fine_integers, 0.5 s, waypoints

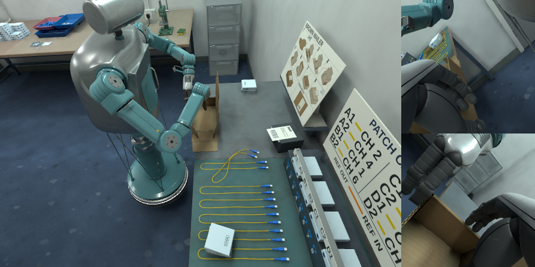R 411 57 875, 11 18 -98, 6 98 19, 79, tips 15 -1 124, 21 94 126, 4 93 125. L 309 107 857, 1 -14 -99, -6 99 -14, 26, tips 15 -26 124, 21 -67 125, 4 -68 125. Base. Camera 456 -878 1621, -7 68 -73, 100 2 -7
41111,5663,87511,1109,30273,2829,7924,1533,-98,12409,2103,9383,12559,393,9267,12539,30877,10660,85688,-903,31275,-2169,2594,1497,-2627,12412,2145,-6675,12506,381,-6768,12495,0,0,0

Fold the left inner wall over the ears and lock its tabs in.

41143,5461,87476,1107,30278,2824,8396,1533,-298,12409,2103,9676,12559,432,9559,12523,30865,10653,85642,-906,31281,-2172,2549,1483,-2603,12445,2137,-6657,12567,375,-6771,12492,20,2,2
